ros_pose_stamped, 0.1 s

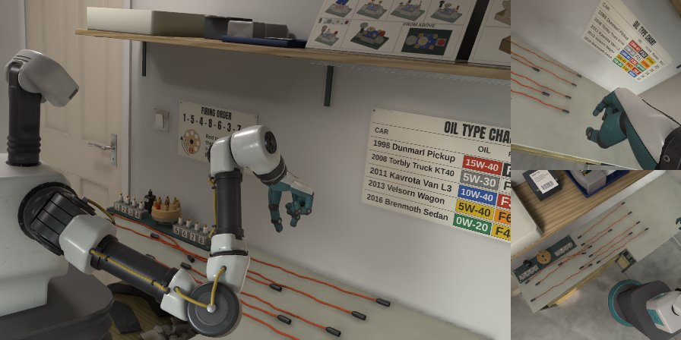R 438 -371 1185, 8 1 -100, 100 0 8, 14, tips 15 26 124, 16 67 125, 6 44 74, -10 40 67, -21 39 59. Base. Camera -376 -1194 1595, 63 73 -25, 76 -64 6
pose: {position: {x: 0.4378, y: -0.3706, z: 1.1847}, orientation: {x: 0.706, y: 0.707, z: 0.032, w: 0.024}}
gripper: {position: 0.0142}
thumb: {thumb_x: 0.0151, thumb_y: 0.0260, thumb_z: 0.1240}
index: {index_x: 0.0156, index_y: 0.0669, index_z: 0.1250}
middle: {middle_x: 0.0058, middle_y: 0.0435, middle_z: 0.0741}
ring: {ring_x: -0.0099, ring_y: 0.0402, ring_z: 0.0666}
little: {little_x: -0.0210, little_y: 0.0387, little_z: 0.0594}
base: {forward: 0.0000, left: 0.0000, turn_left: 0.000}

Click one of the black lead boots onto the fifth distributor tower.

pose: {position: {x: 0.4393, y: -0.3659, z: 1.1848}, orientation: {x: 0.705, y: 0.708, z: 0.031, w: 0.025}}
gripper: {position: 0.0144}
thumb: {thumb_x: 0.0153, thumb_y: 0.0258, thumb_z: 0.1241}
index: {index_x: 0.0154, index_y: 0.0672, index_z: 0.1250}
middle: {middle_x: 0.0057, middle_y: 0.0435, middle_z: 0.0740}
ring: {ring_x: -0.0107, ring_y: 0.0403, ring_z: 0.0662}
little: {little_x: -0.0215, little_y: 0.0387, little_z: 0.0590}
base: {forward: 0.0208, left: 0.0273, turn_left: 0.046}
